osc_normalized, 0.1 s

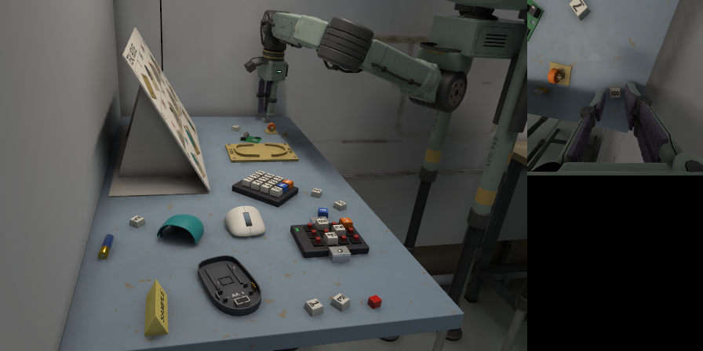R 635 -212 43, 4 -2 -100, 33 -94 3, 30. Base. Camera 843 1054 396, -15 -90 -41, -99 13 7

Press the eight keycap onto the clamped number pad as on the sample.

[0.004, 0.002, -0.012, -0.004, 0.008, -0.004, 0.49, 0.000, 0.000, 0.000]
